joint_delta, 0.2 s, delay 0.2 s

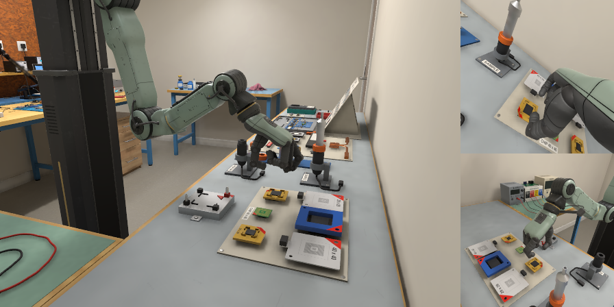R joints 12 9 111 9 -85 -13, 607 -60 76, -1 0 -100, 100 6 -1, 28, tips 22 24 129, 22 89 131, 8 53 90, -13 48 80. Torso joints 653. Base. Camera 798 -861 381, -35 89 -30, 93 37 0

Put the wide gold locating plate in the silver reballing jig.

R489483446497576499501t500500500i500500499m500500500r500500500 B500500500
